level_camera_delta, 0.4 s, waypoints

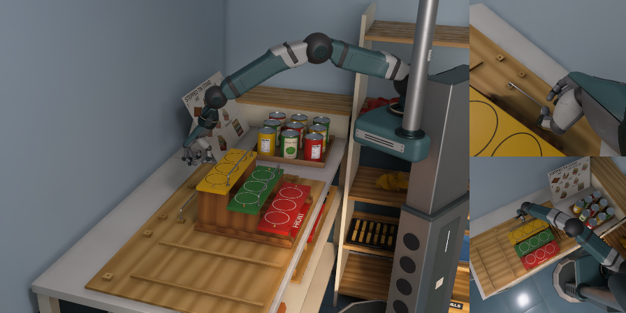R -107 804 1716, 27 93 -25, -90 33 28, 7, tips 17 31 106, 18 63 108, 6 43 74. Base. Camera 969, 0 41 91, 100 -1 0

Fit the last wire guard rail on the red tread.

R481585506500501497501t500499500i500500500m499500500 B500500500
